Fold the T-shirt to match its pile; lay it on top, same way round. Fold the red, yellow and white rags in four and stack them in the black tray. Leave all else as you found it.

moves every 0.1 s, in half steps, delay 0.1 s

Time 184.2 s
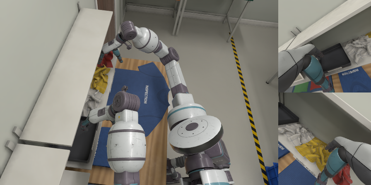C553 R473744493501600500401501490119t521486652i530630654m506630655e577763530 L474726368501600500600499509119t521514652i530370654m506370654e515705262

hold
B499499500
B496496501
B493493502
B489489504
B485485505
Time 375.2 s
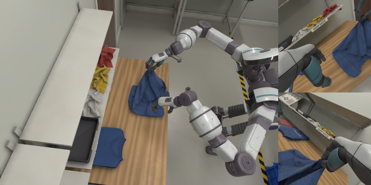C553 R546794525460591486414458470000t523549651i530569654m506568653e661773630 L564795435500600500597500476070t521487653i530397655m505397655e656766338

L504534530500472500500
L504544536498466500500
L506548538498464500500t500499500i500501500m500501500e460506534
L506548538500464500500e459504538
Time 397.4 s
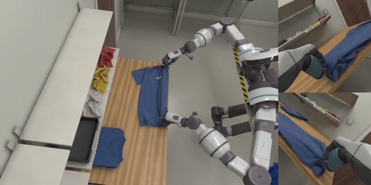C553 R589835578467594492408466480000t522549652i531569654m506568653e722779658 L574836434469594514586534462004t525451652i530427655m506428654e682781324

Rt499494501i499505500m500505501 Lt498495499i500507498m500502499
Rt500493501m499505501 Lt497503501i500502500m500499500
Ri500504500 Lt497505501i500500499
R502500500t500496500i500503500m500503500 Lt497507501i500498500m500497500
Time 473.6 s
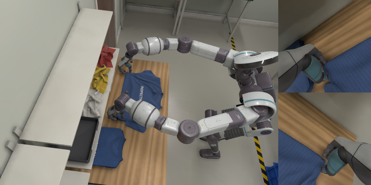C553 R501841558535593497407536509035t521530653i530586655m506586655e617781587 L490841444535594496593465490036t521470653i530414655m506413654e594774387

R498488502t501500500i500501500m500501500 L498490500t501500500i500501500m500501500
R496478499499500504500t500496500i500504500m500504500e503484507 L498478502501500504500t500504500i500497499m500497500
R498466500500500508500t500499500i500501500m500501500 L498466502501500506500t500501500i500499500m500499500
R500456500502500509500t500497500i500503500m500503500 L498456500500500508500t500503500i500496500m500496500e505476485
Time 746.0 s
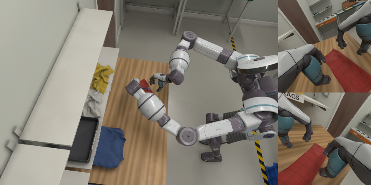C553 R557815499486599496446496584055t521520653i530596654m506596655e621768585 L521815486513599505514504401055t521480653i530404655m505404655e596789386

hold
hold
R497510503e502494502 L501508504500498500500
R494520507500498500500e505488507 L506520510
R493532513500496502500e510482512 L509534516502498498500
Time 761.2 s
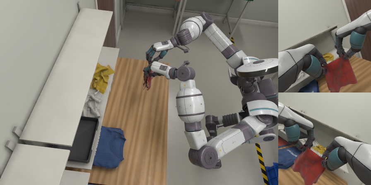C553 R540739490460589479410458490000t523550652i530570654m506570655e643735598 L537739462465589528586542472000t520447651i529428654m506430653e605761343

R498500500 B509524501
B509527500
B510529500
B510531500
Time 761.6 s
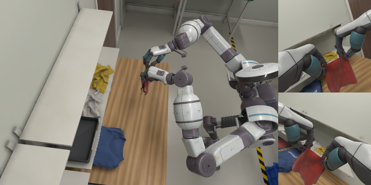C553 R535739481460589479410458490000t523550652i530570654m506570655e639735590 L532739453465589528586542472000t520447651i529428654m506430653e601761335

B511533501
B512535500
B512536500
B512537500
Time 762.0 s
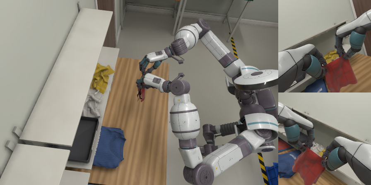C553 R528739465460589479410458490000t523550652i530570654m506570655e631735572 L525739437465589528586542472000t520447651i529428654m506430653e593761317

B513537501
B514538501
B514539501
B513540500
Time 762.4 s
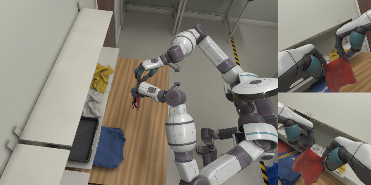C553 R522739451460589479410458490000t523550652i530570654m506570655e625735560 L519739423465589528586542473000t520447651i529428654m506430653e588761305

B513540500
B514540500
B514540501
B513540501
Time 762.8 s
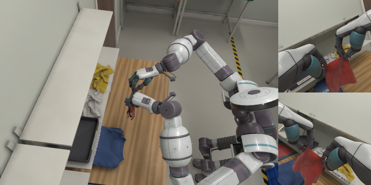C553 R513739432460589479410458490000t523550652i530570654m506570655e616735539 L510739404465589528586542473000t520447651i529428654m506430653e579761284

B513539500
B513537500
B512536500
B512535501
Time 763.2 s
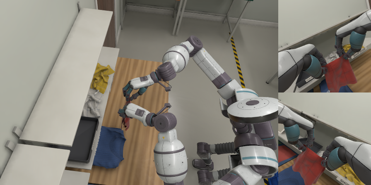C553 R506739415461589479410458490000t523550652i530570654m506570655e608735523 L503739388465589528586542473000t520447651i529428654m506430653e572762268

B512534501
B511532500
B510531500
B510529500
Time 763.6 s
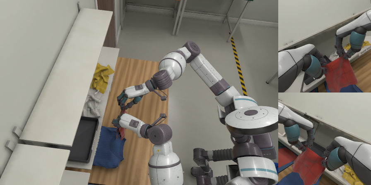C553 R499739401461590479410458489000t523550652i530570654m506570655e602735510 L497739374465589528586542473000t520447651i529428654m506430653e566762255

B509526500
B508524500
B507522501
B506519501
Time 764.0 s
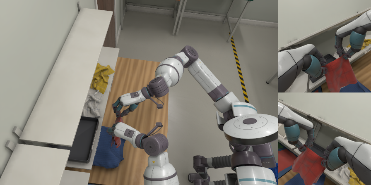C553 R494739390461589479410458489000t523550652i530570654m506570655e597735499 L492739363465589528586542473000t520447651i529428654m506430653e561762244

B506516500
B505514500
Rt500509497 B504511500
Rt499508497 B503508500
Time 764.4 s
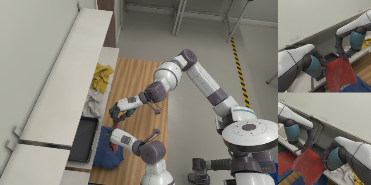C553 R492739383461589479410458489000t523550652i530570654m506570655e594735493 L489739356465589528587542473000t520447651i529428654m506430653e559762238

B502505500
hold
hold
hold
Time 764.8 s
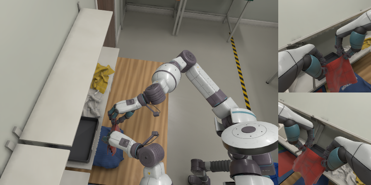C553 R491739382461589479410458489000t523550652i530570654m506570655e594735492 L488739354465589528587542473000t520447651i529428654m506430653e558762237

hold
hold
hold
hold
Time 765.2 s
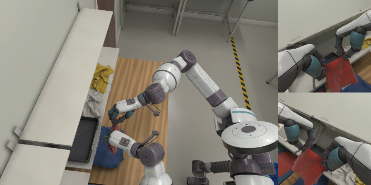C553 R491739382461589479410458489000t523550652i530570654m506570655e594735492 L488739354465589528587542473000t520448651i529428654m506430653e558762237

hold
hold
L500500500
hold
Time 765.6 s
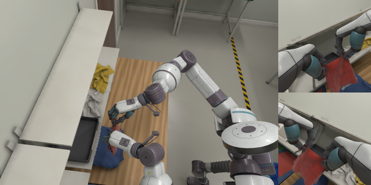C553 R491739382461589479410458489000t523550652i530570654m506570655e594735492 L488739354465589528587542473000t520447651i529428654m506430653e558762237

hold
hold
hold
hold
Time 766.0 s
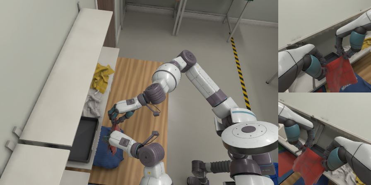C553 R491739382461589479410458489000t523550652i530570654m506570655e594735492 L488739354465589528587542473000t520447651i529428654m506430653e558762237

hold
hold
hold
R492496500 L490496498
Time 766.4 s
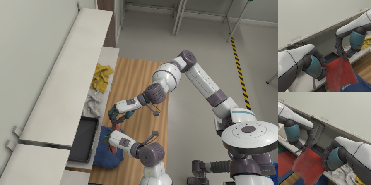C553 R491739382461589479410458489000t523550652i530570654m506570655e594735492 L488739354465589528587542473000t520447651i529428654m506430653e558762237

R480492500500500502500 L480492498500500502500
R466490498499500504500 L468488497501500504500
R457488499499500504500t500511497i500491497m500495498 L456488496501500504500
R449486499499502506500t500513495i500489496 L446486496501502504500
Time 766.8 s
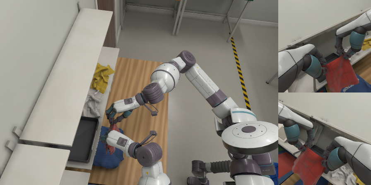C553 R485737382459589478411456489000t523550652i530570654m506570655e591735489 L483737354464589528586544473000t521447651i529428654m506430653e557761239

R443486499501502506500t500515494i499488495m500494497e479494477 L443486498503502505500
R441490499t501518493i499486495m501493497e479494477 L441490497503500505500e493498513
R442494501499500504500t501520492i499485494m501492496e477500476 L441494499
R442498503t501521492i500484494e476506478 L442498501
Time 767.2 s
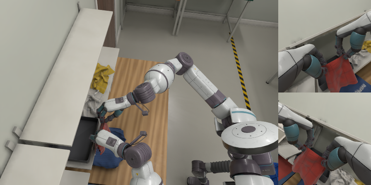C553 R473735381457588479412454490000t523550652i530570654m506569655e586734484 L470735353462588530584546473000t521447651i529428654m506430653e555761242

R441504505m500492496e475506476 L442508503
R441510505e477504476 L440512503
R443516506 L442516503
R446516504 L446516504
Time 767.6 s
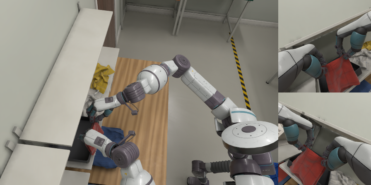C553 R461737382457587478412454490000t524551652i531570655m506569654e581736479 L458737354462588530584546473000t521447651i529428654m506430653e552762248

R448516505 L450518505
R452518506 L452518506
R456520506 L454520504
R457522507500500500500e484508482 L458522505500500500500
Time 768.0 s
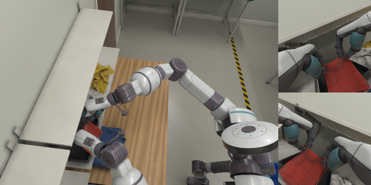C553 R451740382457587478412454490000t523551652i531570655m506569654e577738475 L448740355462588530584546473000t521447651i529428654m506430653e550763252

R460524505500500498500e484504480 L460524503498500498500
R462526504501500496500 L460526503e491500521
R462528504501500496500 L462526504498500498500e494498517
R464528504501502496500 L464528504499500496500
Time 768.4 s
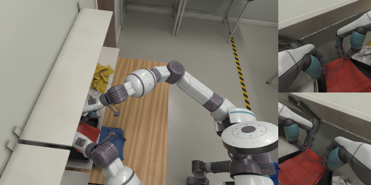C553 R441746383459589479411456490000t523551652i531570655m506569654e572740469 L438746356463588529585544472000t521447651i529428654m506430653e548764258

R466528505501502496500 L467528503499498496500
R467524503501500496500 L469526503499498496500
R470524504501500496500 L470524504499500496500
R472522504501500496500t500518493i498485495m501493497 L471522502498500498500
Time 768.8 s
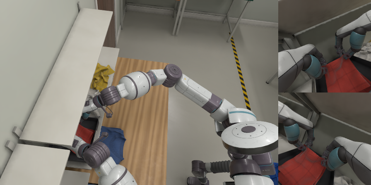C553 R434752384462590479409459490000t523551652i531570655m506569654e568743464 L431752356467590528587540472000t521448651i529429654m506430653e546765263

R472522504501500496500t499511496i498490496m501495498 L473520502498500498500
R472522504499500496500t499509497i499491497m500496498 L475520503499500496500
R475522503501500496500t500512496i499490496m500495498 L475520503499500496500
R477520503501500496500t500515495i499488496m500494497 L477518503498498498500
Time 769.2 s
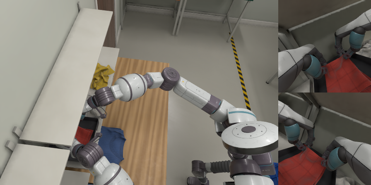C553 R428757385465591479408463490000t523550652i530570655m506569655e565745459 L426757357470591527588537471000t521448651i529429654m506430653e544765268

R479518503501502496500t500513495i499489496 L479518501498498498500
R481518504501502496500t500508497i500492497m500496498e488498479 L479518501499500496500
R481520502501500496500t500511496i500490496m500495498 L481518502499500496500
R483518502501500496500t500514495i500488496m501494497 L484516500498500498500
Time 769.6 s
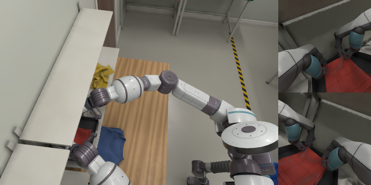C553 R424761385468593480407466490000t523550652i529570655m506569655e563746456 L421761357473592526589535471000t521448651i529429654m506430653e543765272

R485520503t501516494i500487495m501493497 L485518501497500497500
R487516503500500498500t500510497i500491497m501495498 L487516501
R489514504500500498500 L489512502498500498500
R494508501500500498500t499509497i499492497m500496498 L492510498
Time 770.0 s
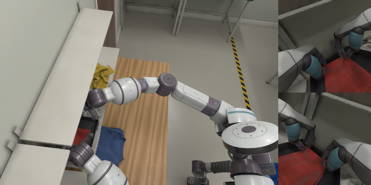C553 R421765386471594480406468489000t523550653i530570655m506569655e561748451 L418765358475594525590532471000t521448651i529429654m506430653e542765276

R496506499t499510497i499491497m500495498 L496504499
Rt500513495i499489496
Rt500515494i499488495m500494497 L500500500
Rt500509497i500492497m500496498
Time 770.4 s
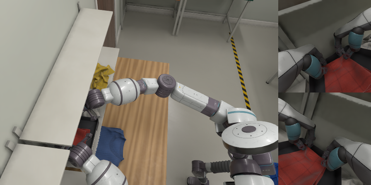C553 R420766385471594480406469489000t523550652i530570655m505569655e560748450 L417766358476594525590531470000t521448651i529429654m506430653e542765277

hold
Rt500510497i500491497m501495498 Lt503485495i500515495
Rt499507498i499493498m501497498 Lt503488496i500513496m500503499
Rt499500500i499498499m500500499 Lt503489496i500512496m500502499
R502500500t498495501i500502500m500503500 L502500498t502493498i499509497m500501500
Rt498494501m500503500 Lt501502501i499503499m500500501
Rt498494500i500502500 Lt500507502i500499500m500498502
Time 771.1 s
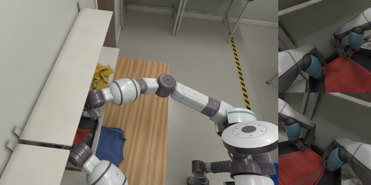C553 R420766386471594480406469490005t522546653i530572655m506572655e560748451 L417766357476594525590531471000t521449652i530429655m506429653e542765276

Rt499497500 L500500502500500498500t500508502
Rt500499500 Lt500507501i500498500
Rt500499500i500501500m500501500 Lt500504500
R502500500i500502500m500502500 L502500500t500503500i500498500m500498500
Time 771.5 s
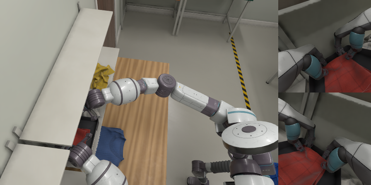C553 R420766386471594480406469490009t521543653i530573655m506573655e560748451 L417766358476594525591530471009t521457653i530428655m506428655e542765277

hold
Lt500501500
R500500498t500499500i500501500m500501500 Li500499500m500499500
Rt500497500i500502500m500502500 L500500500t501502500i500497500m500497500
R502498498t500499500i500501500m500501500 L502498498t501501500i500498500m500499500
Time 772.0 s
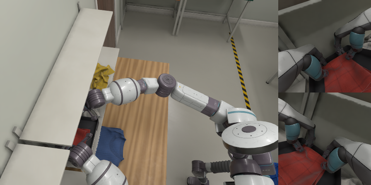C553 R420766386471594480406469489013t521541653i530575655m506575655e561748451 L418766358476594525591531471013t521459653i530425655m506425655e542765277

Rt500496500i500504500m500504500 Lt500504500i500496500m500496500
R504496501t501499500i500501500m500501500 L504496499t500501500i500499500m500499500
R504498501t501496500i500504500m500504500 Lt500504500i500496500m500496500
R504498501t500495500i500504500m500504500 L504498501t500504500i500496500m500496500
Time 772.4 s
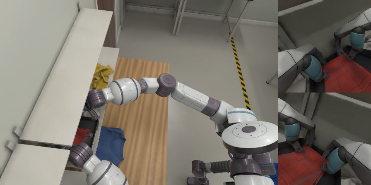C553 R421765385471594480406469490019t521538653i530578655m506578655e561748452 L418766358476594525591531471019t521462653i530422655m506422655e542765276

Rt500496500 L502498500t500504500
R500498500
R500496500 L500498498
R500494500t500499500i500501500m500501500 L500494500t500501500i500499500m500499500
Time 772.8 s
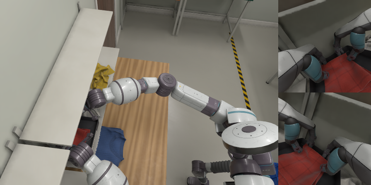C553 R421765385471594480406469489026t521535653i530581655m506581655e561748452 L419765358476594525591531471027t521465653i530419655m506419655e542765276

R500490500 L500490500502500502500
R502486500 L502486500t500501500
R504482501500500502500t500499500i500501500m500501500 L503482497t500502500i500499500m500499500
R504478501499500504500t500499500i500501500m500501500 L505476497500500502500
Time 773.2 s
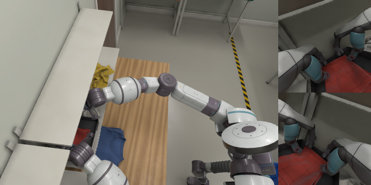C553 R422762386471594480406468489028t521534653i530582655m506582655e561747452 L419762357475593526590532471028t521466653i530418655m506418655e542764275

R506474501499500504500t500498500i500501500m500501500 L507474497501500504500i500499500m500499500e503484486
R508472502499500504500i500501500m500501500e508484510 L507474497501500504500i500499500m500499500e505488485
R510472500501500504500 L509472496503500505500
R512472501501500506500 L511474498503500505500
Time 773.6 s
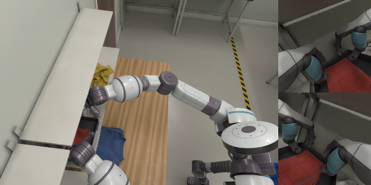C553 R423756386468593480407465490031t521532653i530583655m506584655e563744454 L420756357472592526589535471031t521467653i530416655m506416655e543762273

R510482502 L509480498501500504500
R506488501499500504500 L506486499
R502494498 L502494500500500502500
hold
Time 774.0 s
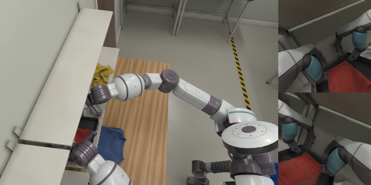C553 R425753386465591480408462490031t521532653i530584655m506584655e564743456 L422753357470592527588537471031t521467653i530416655m506416655e543761271

hold
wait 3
R500500502
L502500500
R500500502
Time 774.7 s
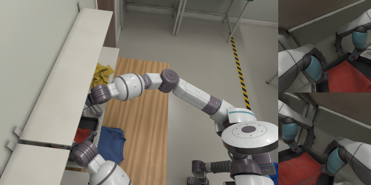C553 R425753386465591480408462490031t521532653i530584655m506584655e564743456 L422753357470592527588537471031t521467653i530416655m506416655e543761271

hold
hold
hold
R508496500t500499500i500501500m500501500 L508494500502500502500t500501500i500499500m500499499
R518490500501500504500 L518490500501500504500t500502500
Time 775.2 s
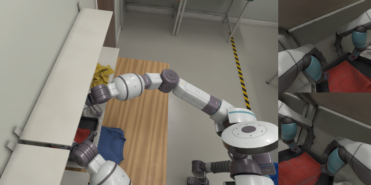C553 R425753386465591480408462490031t521532653i530584655m506584655e564743457 L422753357470591527588538471031t521467653i530416655m506416655e544762270

R533482499503500507500t500498500i500502500m500502500 L531484497499498506500i500498500m500498500
R544480497502502509500i500501500e528486541 L542480495498498508500
R555478500504502509500t501497500i500503500m500503500e533480546 L553480493498498510500t501503500i500497500m500497500
R562480499504502509500t501499500i500501500m500501500 L561484493497498512500t501502500i500499500m500499500
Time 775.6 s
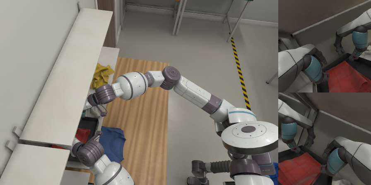C553 R432750386460590482410457490035t521530653i530585655m506586655e570740465 L429749356464590526586542472035t521469653i530414655m506414655e546763262

R566490500504504509500t500497500i500504500m500503500 L565490494497498512500t500504500i500497500m500497500e518506447
R569498501504504509500t500499500i500501500m500501500 L567498494498496510500t500501500i500499500m500499500e520508447
R571500502505504507500t500496500i500504500m500504500 L569504493498496508500t500504500i500496500m500495500e519512453
R573502504505504507500t500499500i500501500m500501500 L572506491497496505500t500501500i500499500m500499500e521512453
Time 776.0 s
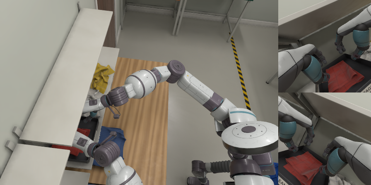C553 R446747387452587486413451491040t521528653i530588655m506588655e578739477 L443747355455586523583550474040t521472653i530412655m506412654e550766251

R577504505505504507500t500496500i500504500m500504500 L576506490496496507500t500504500i500496500m500496500e520508455
R581508506505504505500t500499500i500501500m500501500 L578508491496496507500t500501500i500499500m500499500
R583508506505506505500t500496500i500504500m500504500 L580510491497494505500t500505500i500496500m500496500
R583508506505506505500t500499500i500501500m500501500e535498535 L580510491497492505500t500501500i500499500m500499500
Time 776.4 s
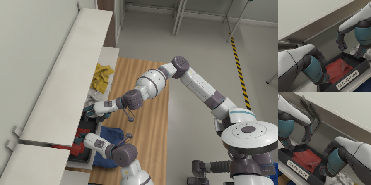C553 R463748388446584491416446493046t521525653i530592655m506591655e586741486 L460748353449584520580555476046t521475653i530409655m506408654e555768242

R576512507505506503500t500496500i500504500m500504500e534498532 L574514492497494503500t500504500i500496500m500496500
R568512507503506503500t500499500i500501500m500501500e529500527 L565514492497494503500t500501500i500499500m500499500
R552514506502506500500t500495500i500503500m500504500e520502519 L550514495t500505500i500496500m500496500
R534512504502504498500t500495500i500504500m500504500e515498514 L534512495496496499500i499496500m500496500
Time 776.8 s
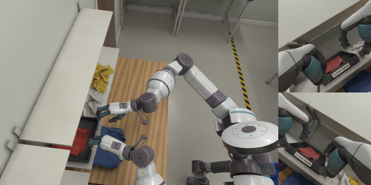C553 R479750390442582495419442495052t521522653i530595655m506595655e592741493 L475750351444581516579558479053t521478653i530405655m506405655e558770236

R516506504 L517508498m500497500
R504502501i500502500
hold
hold
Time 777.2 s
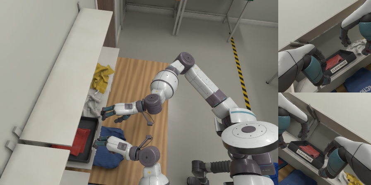C553 R482751391443582497418443496060t521518653i530598655m506598655e593741493 L478751351444582514579557479060t521482653i529402655m506402655e558770236

hold
B499498500
B499496500
B498493500
